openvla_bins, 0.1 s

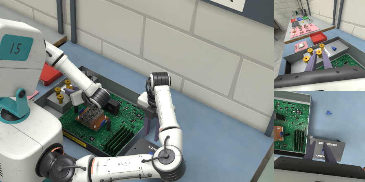R 56 161 1583, -7 74 66, 83 42 -37, 34. L -274 -5 1781, -54 -12 83, 81 -35 48, 23. Base. Camera 1265, 7 -75 -66

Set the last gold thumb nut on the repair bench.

128 128 128 128 128 128 68 128 129 128 128 128 128 0 128 128 128
